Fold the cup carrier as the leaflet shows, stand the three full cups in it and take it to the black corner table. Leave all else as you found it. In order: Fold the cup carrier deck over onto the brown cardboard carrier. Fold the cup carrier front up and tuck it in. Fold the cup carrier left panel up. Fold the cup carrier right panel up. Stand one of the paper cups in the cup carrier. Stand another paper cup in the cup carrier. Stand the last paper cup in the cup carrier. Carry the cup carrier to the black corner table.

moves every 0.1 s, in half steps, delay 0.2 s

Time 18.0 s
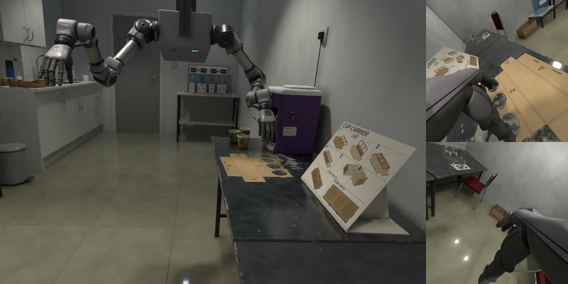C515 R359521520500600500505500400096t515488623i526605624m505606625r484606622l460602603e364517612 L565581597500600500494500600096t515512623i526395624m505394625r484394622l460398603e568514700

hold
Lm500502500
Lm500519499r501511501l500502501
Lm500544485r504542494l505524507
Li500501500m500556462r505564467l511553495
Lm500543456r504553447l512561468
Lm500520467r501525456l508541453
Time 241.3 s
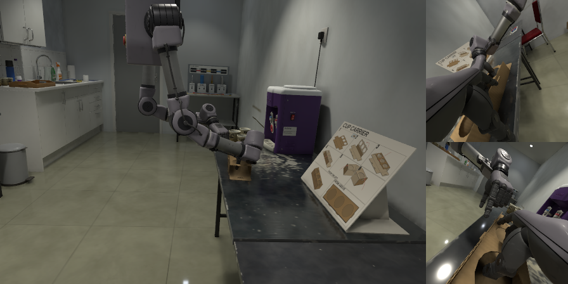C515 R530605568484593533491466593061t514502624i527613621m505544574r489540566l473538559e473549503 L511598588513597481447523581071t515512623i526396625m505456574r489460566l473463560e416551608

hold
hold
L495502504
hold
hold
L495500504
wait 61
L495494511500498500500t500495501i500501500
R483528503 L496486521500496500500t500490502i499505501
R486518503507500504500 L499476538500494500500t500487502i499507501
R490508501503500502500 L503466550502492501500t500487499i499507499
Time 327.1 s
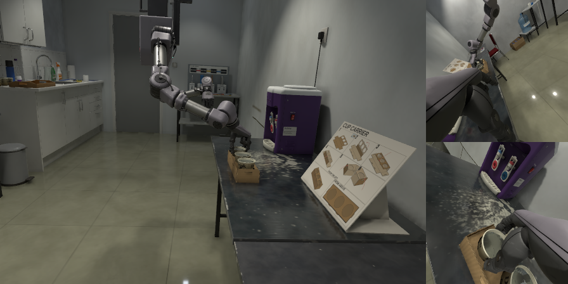C515 R534594578500600500583500556077t515503625i525595627m505594626r488541560l473539555e441523569 L488570715501599486492514599071t515512623i526395625m505456574r489460566l473463559e416550754

Rt500495499
Ri500502500
hold
hold
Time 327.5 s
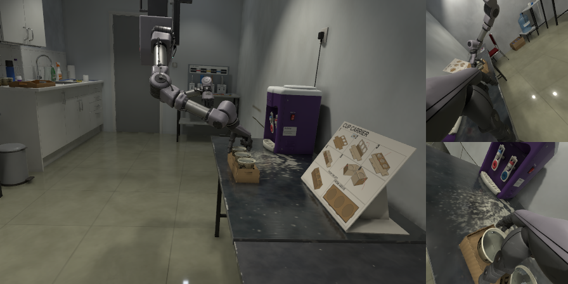C515 R534594578500600500583500556096t515488623i526605624m505606625r489540566l473538560e441523569 L488570715501599486492514599071t515512623i526395625m505456574r489460566l473463559e416550754

R500498500
R500496500
R500494500
hold
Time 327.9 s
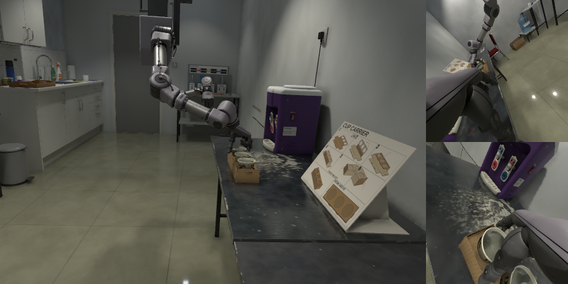C515 R534594578500600500583500556096t515488623i526606624m505606625r489540566l473538560e441523569 L488570715501599486492514599071t515512623i526395625m505456574r489460566l473463559e416550754

R500496500
R500496500
R500494500
R500492500
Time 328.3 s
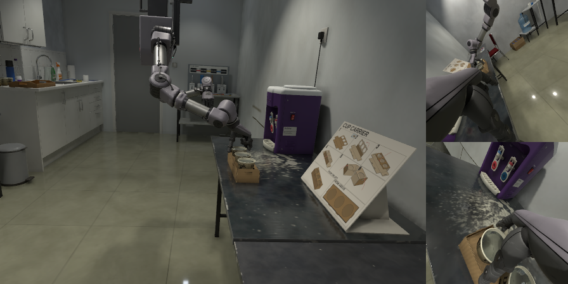C515 R534593578500600500583500556096t515488623i526606624m505606625r489540566l473538560e440522568 L488570715501599486492514599071t515512623i526395625m505456574r489460566l473463559e416550754

R500486500
R500478500
R500470500
R501466498
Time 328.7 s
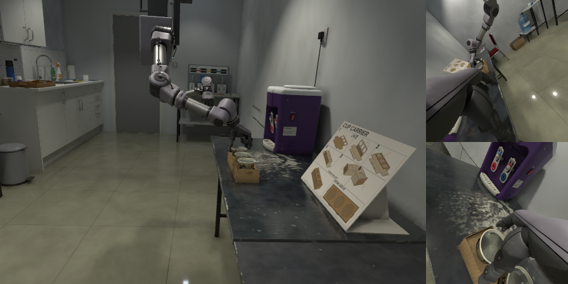C515 R534591578500600500583500556096t515488623i526606624m505606625r489540566l473538560e440521567 L488570715501599486492514599071t515512623i526395625m505456574r489460566l473463559e416550754

R502470494502504501500
R502476487501508503500
R504484476499516504500
R505492463497526505500
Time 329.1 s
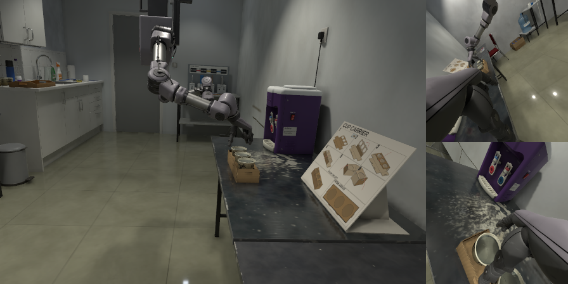C515 R534585577500600500584500555096t515488623i526606624m505606625r489540566l473538560e439516563 L488570715501599486492514599071t515512623i526395625m505456574r489460566l473463559e416550754

R506498454497532508500
R507500449497534508500
R509500446497536508500
R507498445496536507500
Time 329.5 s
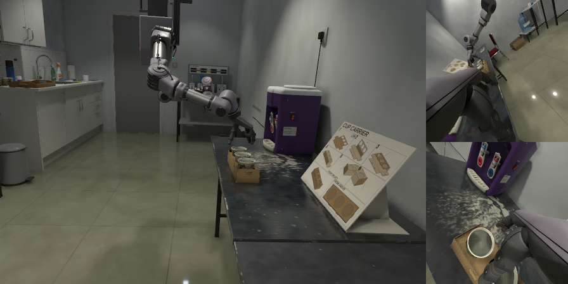C515 R535583569495600499592505539096t515488623i526606624m505606625r489540566l473538560e440513561 L488570715501599486492514599071t515512623i526395625m505456574r489460566l473463559e416550754

R506498451497532508500
R505500460498528506500
R504502472498520503500
R504500483498512503500
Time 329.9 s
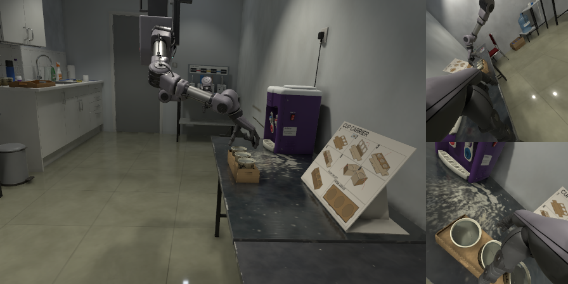C515 R536583559489599499598511515096t515488623i526606624m505606625r489540566l473538560e442510560 L488570715501599486492514599071t515512623i526395625m505456574r489460566l473463559e416550754

hold
hold
hold
hold
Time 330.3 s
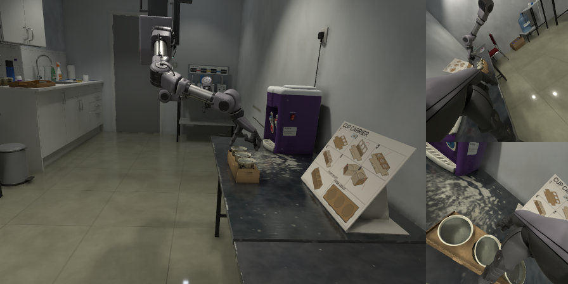C515 R537583556488599499599512507096t515488623i526606624m505606625r489540566l473538560e443510560 L488570715501599486492514599071t515512623i526395625m505456574r489460566l473463559e416550754

Rt500499500i500502499m500501500
Rt500492497i501510495m500506497r500500507l500499502
Rt500483492i502517490m500514492r500512531l500502519
Rt500479488i503523484m500522485r496552547l495529543
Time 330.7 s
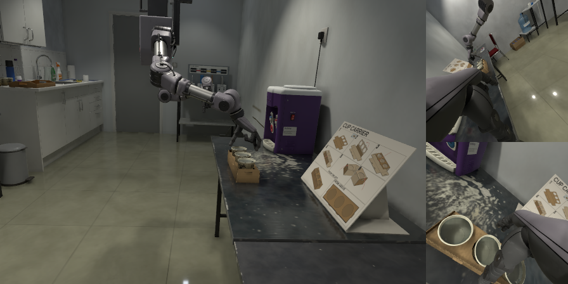C515 R537583556488599499599513508096t515487623i526606624m505606625r489540566l473538560e443510560 L488570715501599486492514599071t515512623i526395625m505456574r489460566l473463559e416550754

Rt500481487i502521483m500521484r493580533l486572533
Rm500514488r493580507l482585503
Rm500507493r495549489
Rt500498497i500502497
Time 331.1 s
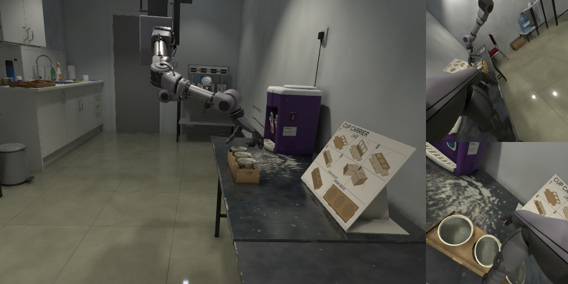C515 R537583556487599499599513508096t515467612i528626612m505626612r486582614l469563603e443510560 L488570715501599486492514599071t515512623i526395625m505456574r489460566l473463559e416550754

Rr499507495l498507492
hold
hold
R500504500
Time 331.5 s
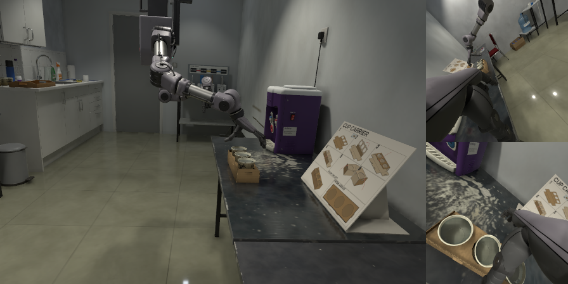C515 R537583556488599499599513508096t515462607i529632605m505633605r481631603l455624583e443510560 L488570715501599486492514599071t515512623i526395625m505456574r489460566l473463559e416550754

R500512500
R500530500
R500550500
R500566500
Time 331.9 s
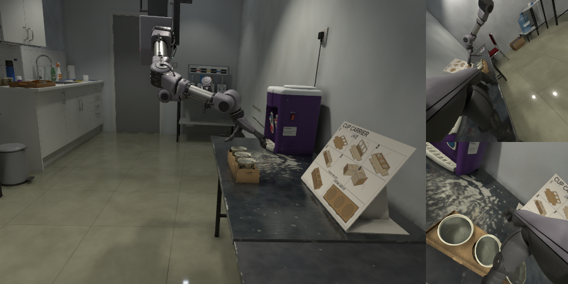C515 R537585556487599499599513508096t515462606i529632604m505633605r481633602l455625581e444512561 L488570715501599486492514599071t515512623i526395625m505456574r489460566l473463559e416550754

R500572500498502499500
R500558500
R500536500
R498516499500500500500
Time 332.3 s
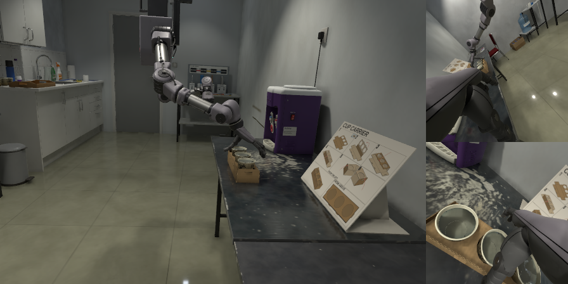C515 R537598556488599499599513507096t515462606i529632604m505633605r481633602l455625581e446520568 L488570715501599486492514599071t515512623i526395625m505456574r489460566l473463559e416550754

hold
R500502500
hold
Rt501501501i500499502m500499502r500499502l500498503
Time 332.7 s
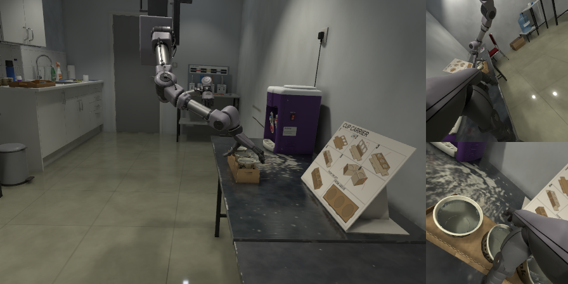C515 R536601556488599499599512507096t515462606i529632604m505633605r481633602l455625581e447522569 L488570715501599486492514599071t515512623i526395625m505456574r489460566l473463559e416550754

Rt501508508i499496505m500497506r500497505l501497504
Rt502516513m500495506r501493506
Rt502516511i499489507m500491506r501488507
Rt502519510i499488507m500488506r501488507l500498502
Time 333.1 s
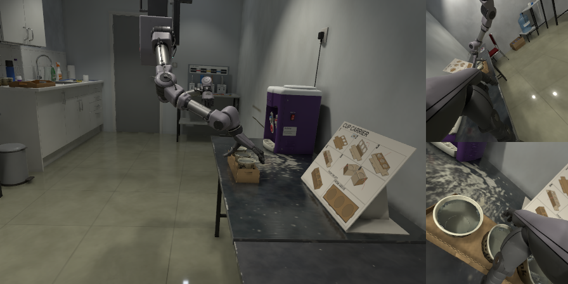C515 R537601556488599499599512507096t515466611i529630607m505632609r481632605l455623584e447522569 L488570715501599486492514599071t515512623i526395625m505456574r489460566l473463559e416550754

Rt503525508i499488506m500489505r501488506
Rt502518506i499490505m500490505r501487505
Rt502513503i499491504m500491504r501487505
Rt500504502i499491504m500491504r501487504
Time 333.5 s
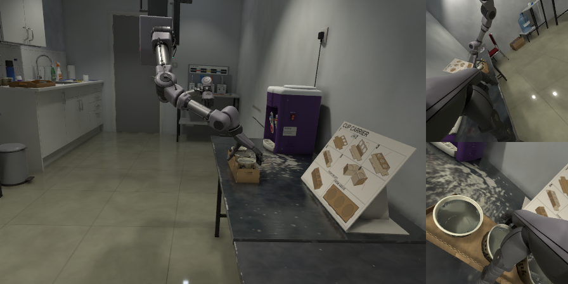C515 R536601556488599499599512507096t518488623i527617615m505619616r483617613l456621587e447522569 L488570715501599486492514599071t515512623i526395625m505456574r489460566l473463559e416550754

Rt500503501i499492504m500491504r501489503
Rt500502500i499492503m500491503r501488503
R500500500t501505501i499491503m500490503r501487502
Ri499490503m500490503r501487502
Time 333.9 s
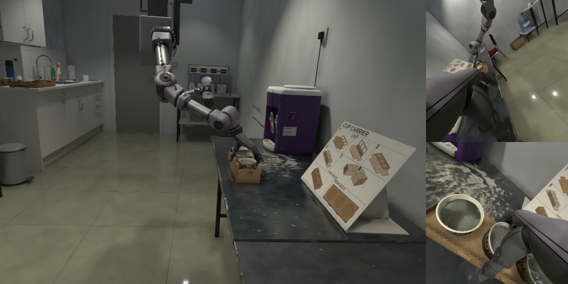C515 R537601556488599499599512507096t519493625i526607620m505608621r484605617l456621587e447522569 L488570715501599486492514599071t515512623i526395625m505456574r489460566l473463559e416550754

Rt500506501i499491503m500490502r501487501
Ri499491503m500489502r501487501
Ri499491502m500488501r501488501
hold
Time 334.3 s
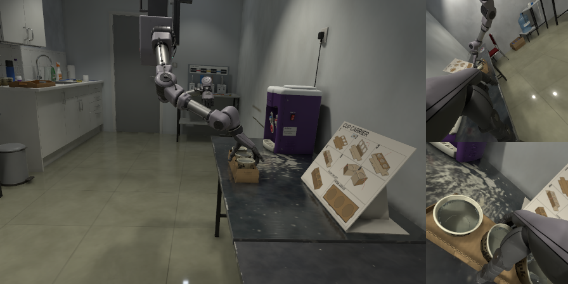C515 R537601556488599499599512507096t521490623i526601622m505600623r485599618l456621587e447522569 L488570715501599486492514599071t515512623i526395625m505456574r489460566l473463559e416550754

hold
hold
hold
R498498499
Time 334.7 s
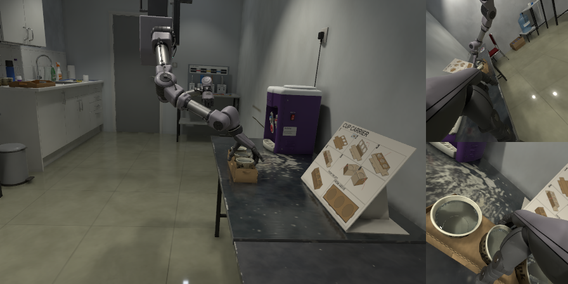C515 R537601556489599499599511507095t521487623i525597623m505597624r485595619l456621587e447522569 L488570715501599486492514599071t515512623i526395625m505456574r489460566l473463559e416550754

hold
R498492499
R498488499
R501484498
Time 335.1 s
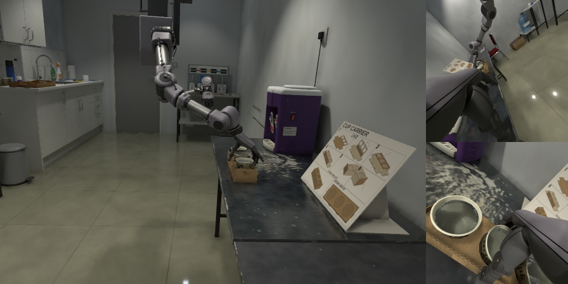C515 R537601556489599499599511507095t521487622i525597623m505597624r485595619l456621587e447522569 L488570715501599486492514599071t515512623i526395625m505456574r489460566l473463559e416550754

R503482499
R503482499
R501484498
hold
